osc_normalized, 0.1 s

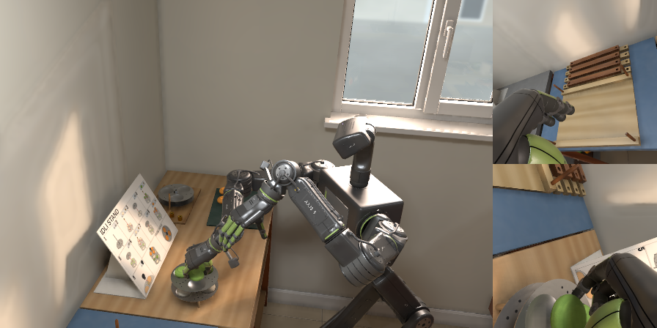R 578 -44 122, 0 -34 -94, 100 1 0, 31, tips 14 15 124, 15 76 125, 6 45 67, -10 42 58, -22 41 53. L 502 204 422, 0 0 -100, -100 0 0, 96, tips 15 12 123, 21 -106 124, 4 -106 125, -13 -107 122, -28 -104 102. Base. Camera 869 1217 1194, -30 -84 -45, -94 33 3

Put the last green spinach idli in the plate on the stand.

[-0.004, 0.004, -0.026, 0.000, 0.000, 0.000, 0.67, 0.000, 0.000, 0.000, 0.000, 0.000, 0.000, 0.000, 0.000, 0.000, 0.000, 0.000, 0.000, 0.000, 0.000, 0.000, 0.000, 0.000, 0.000, 0.000, 0.000, 0.000, -1.00, 0.000, 0.000, 0.000, 0.000, 0.000, 0.000, 0.000, 0.000, 0.000, 0.000, 0.000, 0.000, 0.000, 0.000, 0.000, 0.000, 0.000, 0.000]
